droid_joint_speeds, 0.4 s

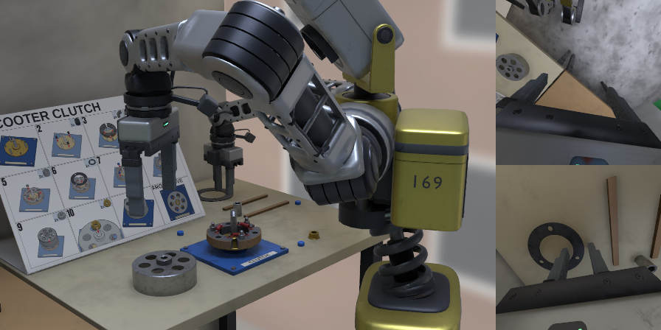R joints 82 57 -106 37 -74 73 100, 477 -580 30, 0 0 -100, -86 52 0, 36. L joints -13 129 34 123 -50 82 -133, 319 248 297, 0 0 -100, 0 100 0, 110. Torso joints 433. Base. Camera -76 1138 618, 26 -92 -28, -96 -27 -1

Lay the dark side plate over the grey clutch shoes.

[-0.13, -0.09, 0.03, -0.16, 0.06, -0.06, -0.08, 0.67, 0.00, 0.00, 0.00, 0.00, 0.00, 0.00, 0.00, 0.00, 0.000, 0.000, 0.000, 0.000]
